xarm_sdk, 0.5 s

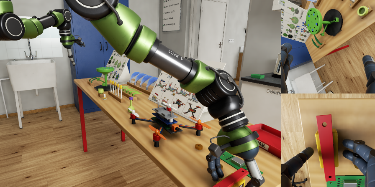R 462 -520 806, 0 0 -100, 7 100 0, 53, tips 0 -36 145, 12 34 146, -12 35 146. L 482 493 1065, 59 41 -70, -58 -39 -72, 126, tips 0 75 145, 12 -74 147, -12 -74 147. Base. Camera 47 -690 1148, 59 76 -27, 79 -62 -1
right.set_servo_cartesian([461.8, -519.8, 806.4, 180.0, 0.2, 175.7])
right.set_gripper_position(359)
right.move_thumb(0.0, -35.8, 145.3)
right.move_index(11.5, 34.5, 146.1)
right.move_middle(-11.5, 34.7, 146.2)
left.set_servo_cartesian([482.1, 493.5, 1065.1, -134.2, 0.2, -55.6])
left.set_gripper_position(850)
left.move_thumb(0.0, 75.2, 145.4)
left.move_index(11.5, -74.1, 146.5)
left.move_middle(-11.5, -74.1, 146.5)
base.move(0.0, 0.0, 0.0)

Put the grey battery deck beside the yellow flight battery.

right.set_servo_cartesian([462.0, -519.1, 830.6, 179.9, 0.2, 175.7])
right.set_gripper_position(364)
right.move_thumb(0.0, -35.9, 145.6)
right.move_index(11.5, 35.0, 146.2)
right.move_middle(-11.5, 35.2, 147.0)
left.set_servo_cartesian([482.2, 493.3, 1065.1, -134.2, 0.2, -55.6])
base.move(0.1, 0.0, 0.0)
